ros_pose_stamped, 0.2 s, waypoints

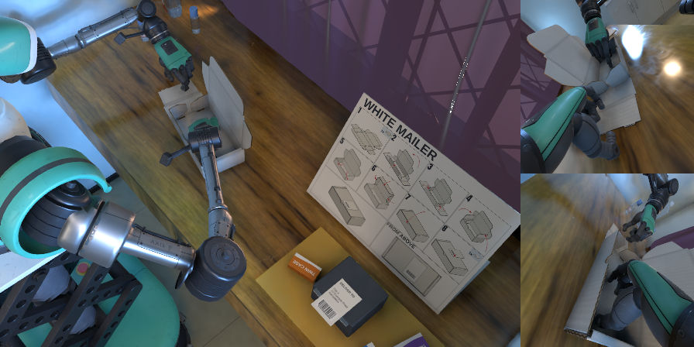R 476 -95 16, 23 -7 -97, 37 93 2, 44, tips 10 6 124, 14 86 125, 6 44 73, -10 40 65, -21 40 58. L 567 132 11, -2 -21 -98, 9 97 -21, 29, tips 16 -17 107, 16 -77 107, 6 -44 74, -10 -40 66, -21 -39 60. Base. Camera -26 -786 1185, 39 39 -84, 70 -71 0
right_pose: {position: {x: 0.4762, y: -0.0947, z: 0.0163}, orientation: {x: 0.186, y: 0.975, z: -0.013, w: 0.122}}
right_gripper: {position: 0.0439}
right_thumb: {thumb_x: 0.0100, thumb_y: 0.0060, thumb_z: 0.1236}
right_index: {index_x: 0.0138, index_y: 0.0862, index_z: 0.1253}
right_middle: {middle_x: 0.0060, middle_y: 0.0436, middle_z: 0.0730}
right_ring: {ring_x: -0.0099, ring_y: 0.0400, ring_z: 0.0645}
right_little: {little_x: -0.0214, little_y: 0.0397, little_z: 0.0579}
left_pose: {position: {x: 0.5671, y: 0.1321, z: 0.0112}, orientation: {x: -0.047, y: -0.993, z: 0.106, w: 0.007}}
left_gripper: {position: 0.0286}
left_thumb: {thumb_x: 0.0162, thumb_y: -0.0169, thumb_z: 0.1067}
left_index: {index_x: 0.0162, index_y: -0.0771, index_z: 0.1071}
left_middle: {middle_x: 0.0064, middle_y: -0.0437, middle_z: 0.0739}
left_ring: {ring_x: -0.0100, ring_y: -0.0402, ring_z: 0.0659}
left_little: {little_x: -0.0214, little_y: -0.0390, little_z: 0.0598}
base: {forward: 0.0000, left: 0.0000, turn_left: 0.000}

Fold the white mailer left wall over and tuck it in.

right_pose: {position: {x: 0.4747, y: -0.0959, z: 0.0051}, orientation: {x: 0.186, y: 0.976, z: -0.008, w: 0.116}}
right_gripper: {position: 0.0417}
right_thumb: {thumb_x: 0.0153, thumb_y: 0.0074, thumb_z: 0.1244}
right_index: {index_x: 0.0153, index_y: 0.0849, index_z: 0.1252}
right_middle: {middle_x: 0.0061, middle_y: 0.0436, middle_z: 0.0731}
right_ring: {ring_x: -0.0100, ring_y: 0.0409, ring_z: 0.0637}
right_little: {little_x: -0.0206, little_y: 0.0400, little_z: 0.0573}
left_pose: {position: {x: 0.5676, y: 0.1310, z: -0.0036}, orientation: {x: -0.047, y: -0.993, z: 0.106, w: 0.007}}
left_gripper: {position: 0.0284}
left_thumb: {thumb_x: 0.0161, thumb_y: -0.0173, thumb_z: 0.1063}
left_index: {index_x: 0.0162, index_y: -0.0769, index_z: 0.1071}
left_middle: {middle_x: 0.0064, middle_y: -0.0437, middle_z: 0.0740}
left_ring: {ring_x: -0.0101, ring_y: -0.0404, ring_z: 0.0658}
left_little: {little_x: -0.0213, little_y: -0.0390, little_z: 0.0598}
base: {forward: -0.0003, left: -0.0002, turn_left: 0.000}
